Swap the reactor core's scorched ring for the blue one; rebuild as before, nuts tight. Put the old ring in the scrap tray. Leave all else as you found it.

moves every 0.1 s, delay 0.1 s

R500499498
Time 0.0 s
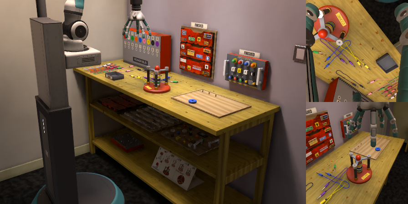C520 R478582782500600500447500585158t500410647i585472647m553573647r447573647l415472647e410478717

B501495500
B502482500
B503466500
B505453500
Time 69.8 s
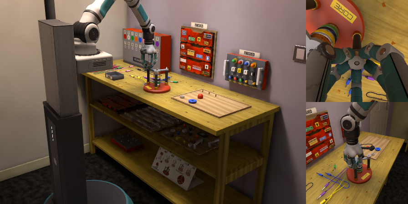C520 R497637797500600500474500597022t500481646i518493646m511515646r488515646l482494646e453506735

R499498499500446500500
R499498499500446500500
R499498499500446500500
R499498499500446500500
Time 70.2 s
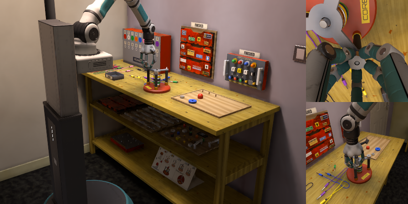C520 R497637797500600500413500549022t500481646i518493647m511515647r488515646l482494646e453506735

R499498499500447500500
R499498499501447500500
R499498499501449500500
R499498499500457500500
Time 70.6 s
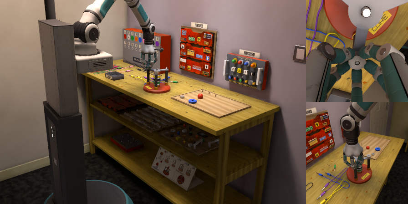C520 R497637797500600500404500473022t500481646i518493647m511515647r488515646l482494646e453506735

R499499499500468500500
R499499499500483500500i485508492l514503493
hold
hold
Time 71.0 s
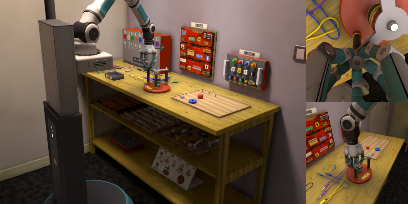C520 R497637797500600500427500432022t500481646i518494647m511515647r488516646l482494646e453506736

R500498498i486507492m491488492r510490493l512503493
Rt500504498i494503497m496494497r505495497l505501497
Rt500499500i501500500m501500500r501500500l501500500
R499498498501503500500r500501500l499500500
R499498499501513500500t500499500m500501500
R500498499500526500500i500500499m500501499r499501499l499500499
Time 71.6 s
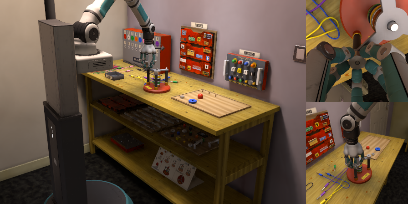C520 R497637798500600500426500433025t500479646i520493647m513516647r488517647l481494646e453506735

R500499498500539500500t500498499i501500499m500502499r499501499l499499499
R499499498500548500500t500495500i506499499m503505499r496504500l495498500
R499499498500553500500m504506499r497504500l494497500
R500499499500554500500t500496501i504499500m503504500l495498501
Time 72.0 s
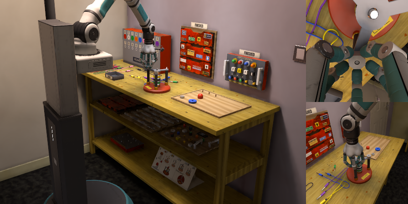C520 R497637797500600500402500479030t500477646i522493646m514519647r487518646l479493646e453506735

R500499499500554500500m501501500
R500499499500554500500
R499499498500554500500
R499499498500553500500
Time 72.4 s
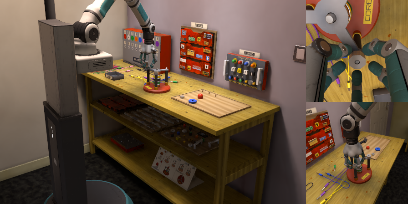C520 R497637798500600500417500555037t500473647i526492646m516522646r484521646l474491647e453506735

R500499498500553500500
R500499499500554500500
R500499499500554500500
R500499498500554500500
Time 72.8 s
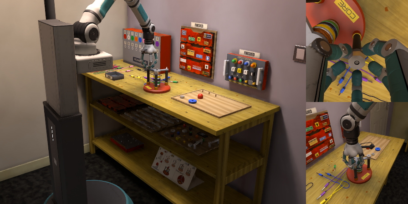C520 R497637797500600500480500598037t500473647i526492646m516522646r484521646l474491647e453506735

R500499498500554500500
R499498498500553500500
R499498499500553500500
R500499499501554500500
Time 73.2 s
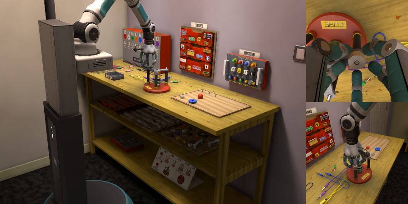C520 R497637797500600500556501583037t500473647i526492646m516522646r484521646l474491647e453506735

R500499499501554499500
R500499498500554500500
R499499498500553500500
R500499499500553500500
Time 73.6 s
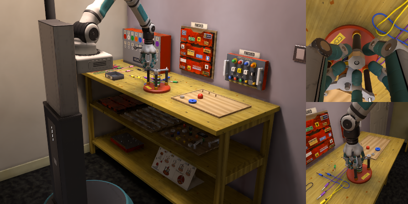C520 R497637797500600500598500518037t500473647i526492646m516522646r484521646l474491647e453506735

R500499499500554500500
R500499499500554500500
R499499498500554500500
R499498498500553500500
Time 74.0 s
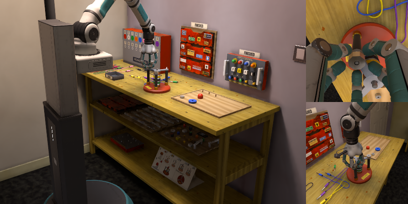C520 R497637798500600500582500443037t500473647i526492646m516522646r484521646l474491647e453506735

R500498498500553500500
R500499499500554499500
R500499499500554499500
R499499499500547500500
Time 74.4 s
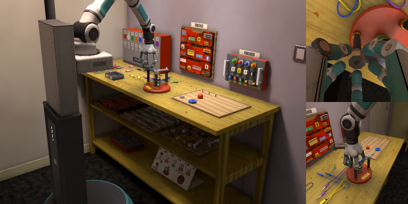C520 R497637797500600500518500402037t500473647i526492646m516522646r484521646l474491647e453506735

R499499498501538500500
R500499498501524500500
R500499498500510500500
hold
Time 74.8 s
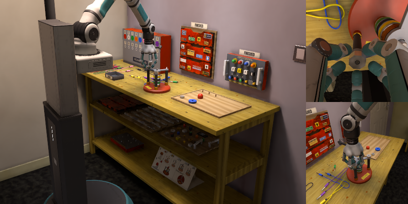C520 R497637797500600500463500407037t500473647i526492646m516522646r484521646l474491647e453505735

hold
Rt500501500l501500500
Rt500504500i497501500m498498500r502497500l504502500
R500499499500499500500t500505500i496501500m497497500r503497500l505502500
R500499499500497500500t500505500i496501500r503497500l505502500
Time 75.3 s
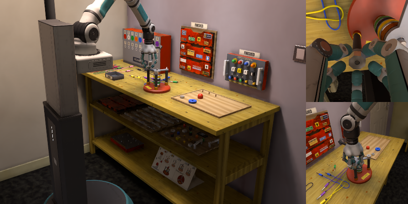C520 R497637797500600500461500408036t500475647i525492646m516521646r485521646l475492647e453506735

R499499499500487500500t500505500i496501500m498497500r503496500l505502500
R499499498500475500500t500505500i496502500m498496500l505502500
R499499498501461500500t500505500i496502500m498496500r503496500l505502500
R500499498501452500500t500500499i499500500m497496500r501500500l501500499
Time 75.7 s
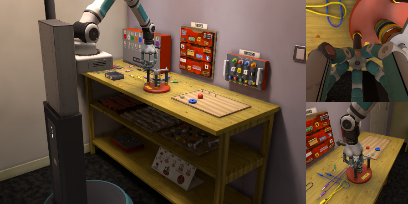C520 R497637798500600500479500402026t500481647i521493647m513518646r488517647l481494647e453506735

R500499498500447500500t500504498i496501498m498497498r503497498l505501497
R500500498500446500500t500508496i490503495m495493495r506492495l511503494
R500499499500446500500t500512494i485505492m492489492r509488492l516506491
R500499499500447500500t500512494i485505492r510487492
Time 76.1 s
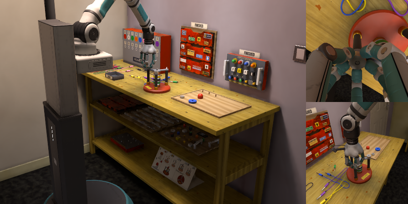C520 R497637797500600500551500414023t500481647i520494647m512516646r488516647l482494647e453506735

R500499499500446500500m492489493
R500498499500446500500i486504492r510488492
R500498499500446500500
R500499499501446500500
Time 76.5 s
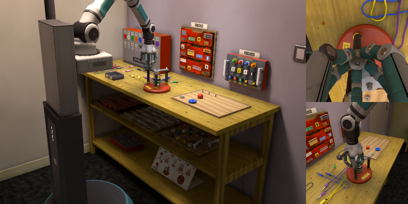C520 R497637797500600500597500476022t500482646i519494646m511516646r488515646l482495646e453506735

R500498499501446500500
R500498499500447500500
R500499500500447500500
R500498500500446500500
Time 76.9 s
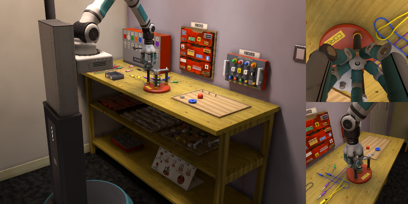C520 R497637797500600500585500552022t500482646i519494646m511516646r488515646l482495646e453506735

R500498500500446500500
R500499500500446500500
R500498500501446500500
R499498499501446500500
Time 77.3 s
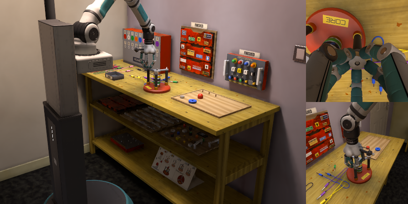C520 R497637797500600499523501597022t500482647i519494646m511516646r488515646l482494646e453506735

R499499499500447500500
R499499500500447500500
R499498500500446500500
R499498499500446500500
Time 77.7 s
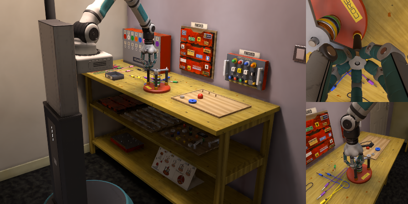C520 R497637797500600500447500585022t500482647i519494646m511516646r488515646l482494646e453506735

R499499499500446500500
R499498499500446500500l515504492
R499498499500446500500
R499499499500447500500
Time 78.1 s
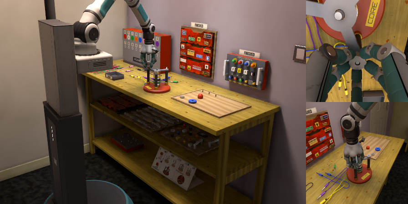C520 R497637797500600500402500522022t500482647i519494646m512516646r488515646l482494646e453506735

R499499499500447500500
R499498498500453500500
R499498498500462500500
R499499498500476500500
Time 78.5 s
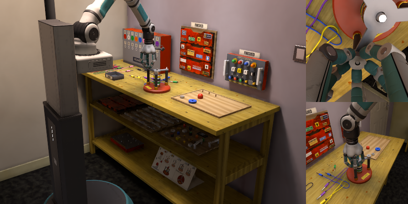C520 R497637798501600500414500449022t500482647i519494646m512516646r488515646l482494646e453506735

R499499498500490500500
hold
hold
R499498498t500507496i491503495m495492496r507492495l510502495
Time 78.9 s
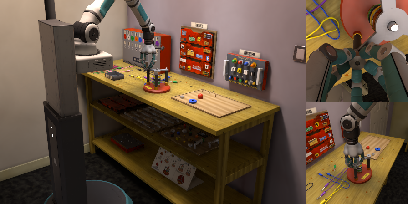C520 R497637798501600500427500432022t500482647i519494646m512516646r488515646l482494646e453506735

Rt500502499i498501499m499498499r502498499l502501499
Rt500499500i501500500m500501500r500501500l499500500
R500498498500503500500m500501500r499501500
R500498498500513500500l499500500
R500498499500525500500t500500499i500500499m500501499r499501499
R499499499500539500500t500497499i503499499m502503499r498503499l497499499
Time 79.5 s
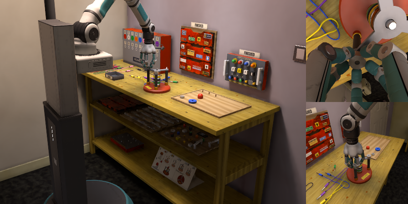C520 R497636797500600500421500438026t500480647i521493647m513517646r487517647l480494647e453505735

R499499499501549500500t500492499i507498500m504506500r497505500l494498499
R500499498501553500500t500492500i506498501m504506501l495498500
R500499498500553500500t500496500i503499501m502503501
R500499499500553500500i500500501
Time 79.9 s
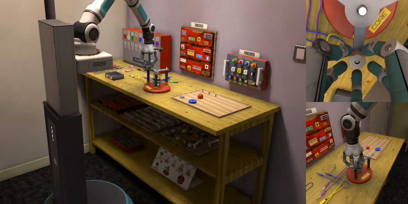C520 R497636797500600500400500499037t500473646i526492646m516522646r485520646l476492646e453505735

R500499499500554500500t500501500i499500500m499499500
R500499499500554500500
R499499498500554500500
R499498498500554500500
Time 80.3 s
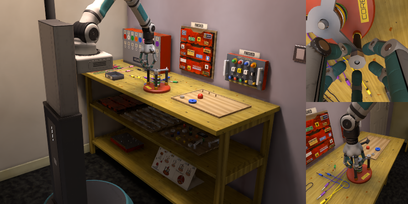C520 R497637798500600500429500570038t500473646i526491647m516522646r484521646l475492647e453506735

R500498498501553500500
R500499499501553500500
R500499499500554500500
R500499499500554500500
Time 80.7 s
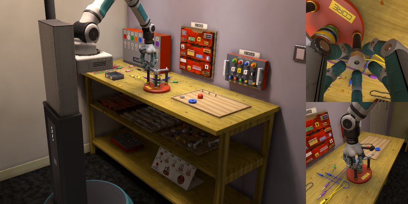C520 R497636797500600500500500600038t500473646i526491647m516522646r484522646l475492647e453505735

R500499499500554500500
R499499498500554500500
R499499498500553500500
R499499498501553500500
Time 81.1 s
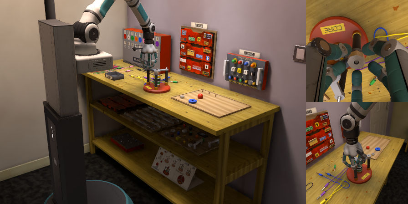C520 R497636798500600500571500570038t500473646i526491647m516522646r484522646l475492647e453506735

R500499499501554500500
R500499499500554500500
R500499499500554500500
R500499498500554500500
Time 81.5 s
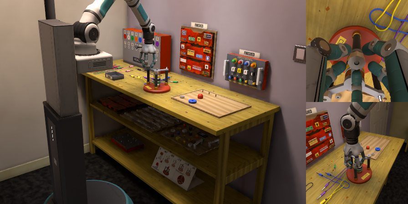C520 R497636798500600500600500499038t500473646i526491647m516522646r484522646l475492647e453506735

R500498498500553500500
R500498498500553500500
R499499499501554500500
R499499499501554500500
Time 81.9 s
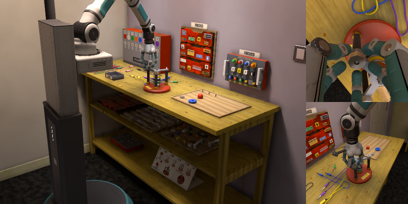C520 R497636797500600500570500428038t500473646i526491647m516522646r484522646l475492647e453506735

R500499498500554500500
R500499498500553500500
R500499499500547500500
R499499499500538500500
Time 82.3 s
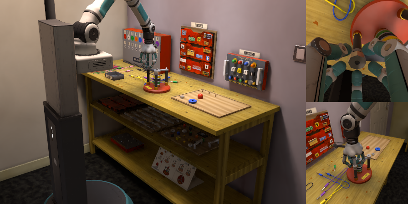C520 R497636797500600500498500400038t500473646i526491647m516522646r484522646l475492647e453505735

R499499499500524500500
hold
hold
R500499498i499501500l501500500
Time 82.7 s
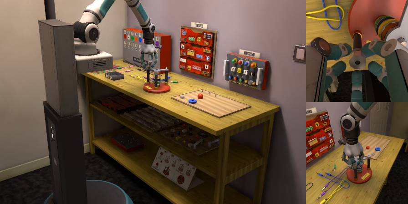C520 R497636798500600500461500408038t500473646i526491647m516522646r484522646l475492647e453505735

Rt500504500i496502500m498497500r502497500l504501500
Ri495502500m498496500r503496500l505502500
R500499499500498500500t500505500i495502500m498496500l505502500
R500499499500489500500t500504500i495502500m497496500r503496500l505502500
R500499498500478500500t500504500i495502500m497496500r503496500l505502500
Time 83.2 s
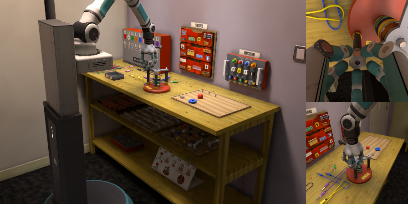C520 R497637798500600500462500407030t500477646i521493647m514519646r486518647l479493647e453506735

R499499498500464500500t500505500i494501500m497496500r503496500l503501500
R499499498500452500500t500505500i499500499m500501500r501500500l500500499
R500500498500447500500t500503498i493502496m496495497r504496497l507503496
R500500498500446500500t500508495i484505491m491487492r509488492l516506492
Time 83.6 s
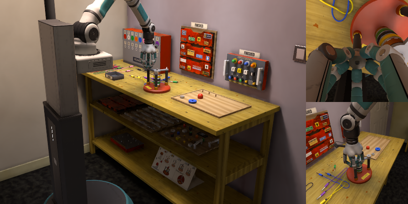C520 R497636798500600500511500401025t500481647i519494648m513517648r488516647l480493648e453505735

R500499498500446500500t500514491i477507486m487481486r514482486l523508486
R500499498501446500500t500515491i476507485m486481486r514481486l523509485
R500499499501446500500
R500498499500446500500t500514492l522510486
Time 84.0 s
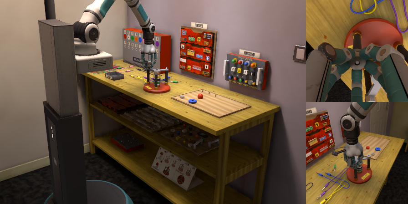C520 R497637797500600500579500438021t500482646i518495647m512515646r489515646l483493646e453506735

R500498499500446500500i477506486
R500499499500446500500
R500499499500446500500
R500498499500446500500
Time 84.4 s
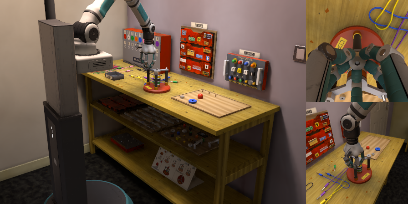C520 R497637797500600500599500513021t500482646i518495647m512515646r489515646l483493646e453506735

R500499499500446500500
R500499499500446500500
R500499499500446500500
R500499499500446500500
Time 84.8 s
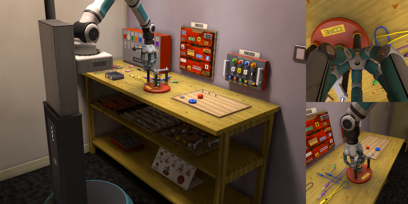C520 R497637797500600500560500580021t500482646i518495647m512515646r489515646l483493646e453506735

R499499499500446500500m486483487r514482487l521511486
R499499499500446500500
R499498499500446500500
R499498499500446500500
